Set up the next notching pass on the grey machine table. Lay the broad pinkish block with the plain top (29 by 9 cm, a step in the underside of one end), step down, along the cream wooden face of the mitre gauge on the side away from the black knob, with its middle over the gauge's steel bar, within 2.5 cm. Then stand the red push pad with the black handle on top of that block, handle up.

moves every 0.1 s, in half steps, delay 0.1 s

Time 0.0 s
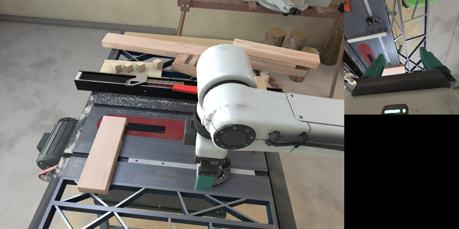C548 R519613313500600500491500400094e600567286

hold
R488506504500494500500
R470518511500482500500
R451530518500472500500
R440536524500466500500
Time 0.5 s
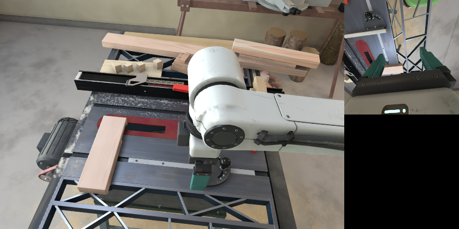C548 R513617315500600500503500400094e595570292

R437540526500464500500e447526554
R437540526500464500500e447528550
R436540524501464502500e443532547
R434540525501464502500e441530544
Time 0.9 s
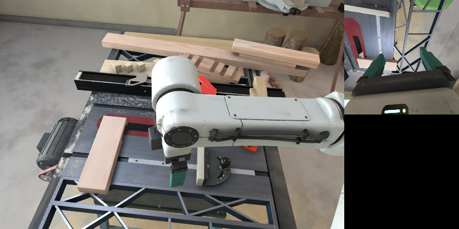C548 R499626320500600499529499404094e583576303

R435538527503462501500
R435540527502462499500
R434540525500464500500
R434540525501464502500
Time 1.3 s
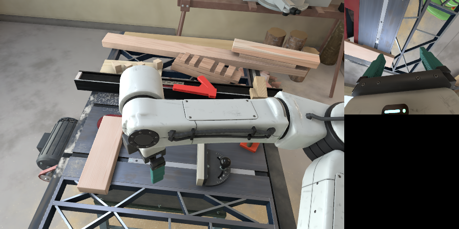C548 R483635327500600499557499418094e569583311

R437538526501464502500e443528525
R437540526501462502500e441522521
R434540525501462502500
R434540525502464499500
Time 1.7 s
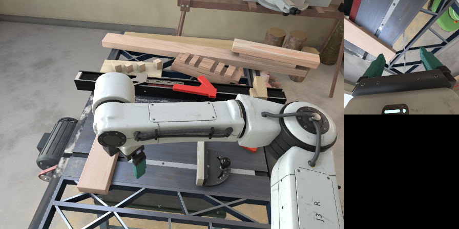C548 R471643331500600499576500434094e556589316

R437538526502464499500
R437540526501464502500
R439542525501464502500
R438546523501464502500e437520505
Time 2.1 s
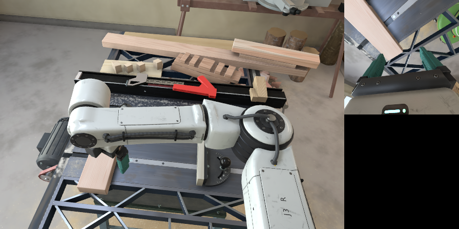C548 R457652337500600499590499457094e541595318

R442550523501462502500
R448556522501462502500
R463558515500468500500
R478554509501474502500
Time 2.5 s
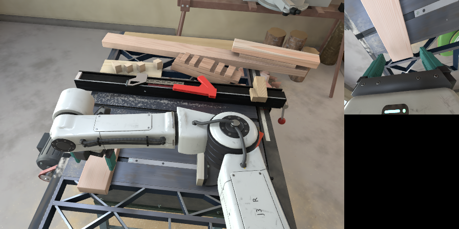C548 R446664341501600499599499483094e529601318

R491542505503482501500
R496524502
R498510501
hold
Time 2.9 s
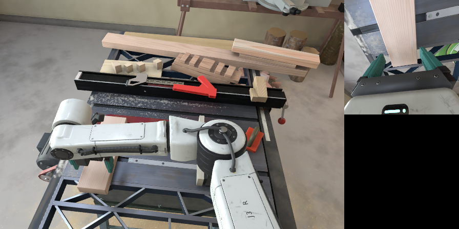C548 R445670341500600500600500491094e528605318

hold
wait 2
R502508499
R502516499
R502522499
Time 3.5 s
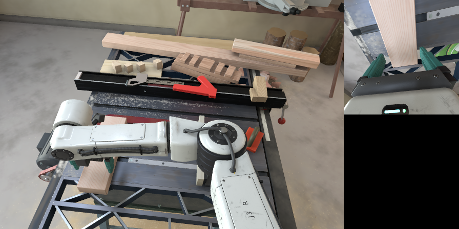C548 R445671341500600500600500491094e528606318

R500522500
R500526500e497506499
R500528500
R502526499
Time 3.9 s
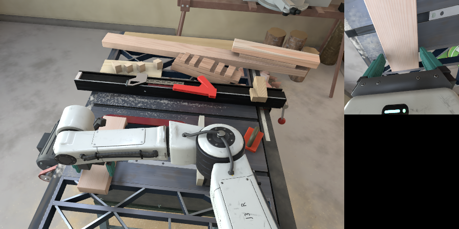C548 R445677341500600500600500491094e527608318

R500524500
R500516500
hold
hold
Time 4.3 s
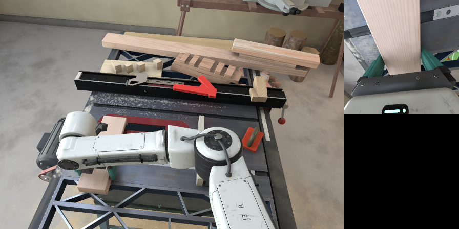C548 R445681341500600500600500491094e527610317

R501498502500500500485
hold
hold
hold
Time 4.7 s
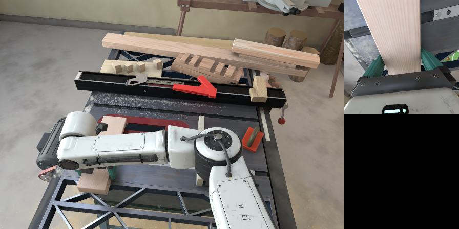C548 R445681341500600500600500491093e527610317

hold
hold
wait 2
R500486500
R500472500
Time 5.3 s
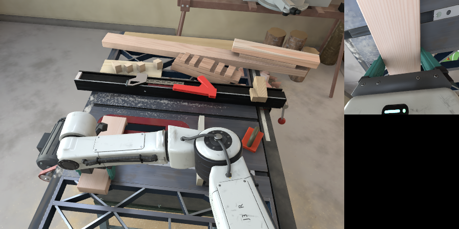C548 R445681341500600500600500491089e527610317

R500466500
R500468500
R500478500
hold
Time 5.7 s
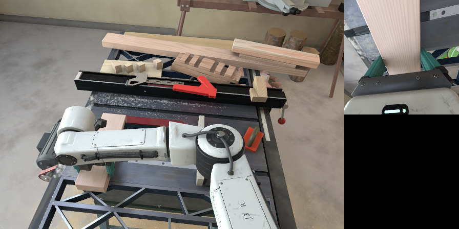C548 R445675341500600499600500491089e528607318

hold
hold
R519498497
R542498494
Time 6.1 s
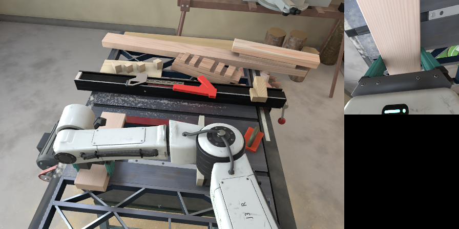C548 R446675341500600499600500491089e529607318

R565496491e568496501
R580496486e584496497
R593498484e593494493
R602498484e603494485
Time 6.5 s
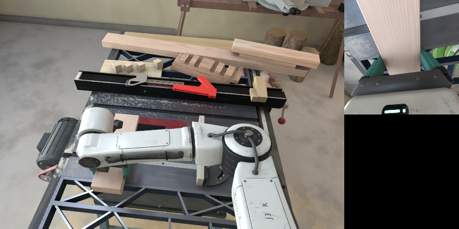C548 R463675338500600500600500491089e546607317

R605496482502500499500e602496479
R607496481e599496474
R605498482e598494468
R606500484e597494461
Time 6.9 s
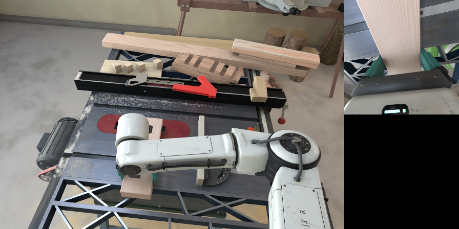C548 R486675334500600500600500491089e568606312

R604500484e594490456
R598502485
R582508489
R564516494
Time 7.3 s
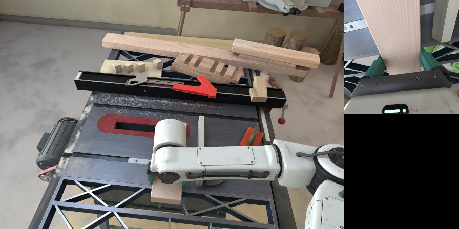C548 R506676332500600500600500491089e586606303

R544516498
R528514497
R517512498
R513514498500500500510
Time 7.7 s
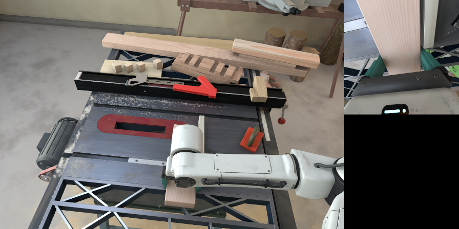C548 R513680331500600500600500491089e592607298

R507508501
R503502501
hold
hold
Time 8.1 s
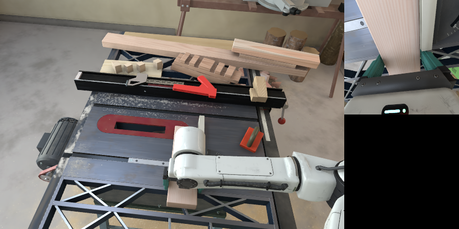C548 R514681331500600500600500491094e592608298

hold
R500480500
R500460500
R502440499
R506428504500502500460
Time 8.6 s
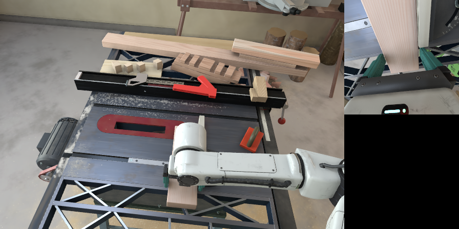C548 R514674331500600500600500491094e593604298

R526426520500508500460e516448492
R551438537500512500460
R571464551498516501500
R583488561500518500500
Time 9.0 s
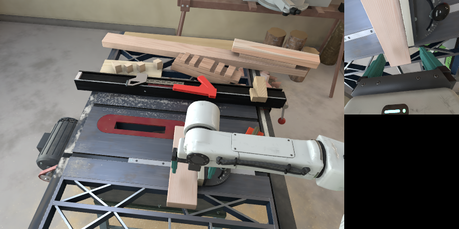C548 R524661338500600500598500483087e598596294

R588502565500516500460
R588504565500516500465e519498481
R589504564500516500500e513498486
R589504564501516497500e508500494
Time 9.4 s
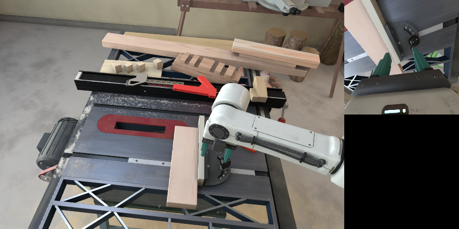C548 R542661352499600499596501471051e602596290

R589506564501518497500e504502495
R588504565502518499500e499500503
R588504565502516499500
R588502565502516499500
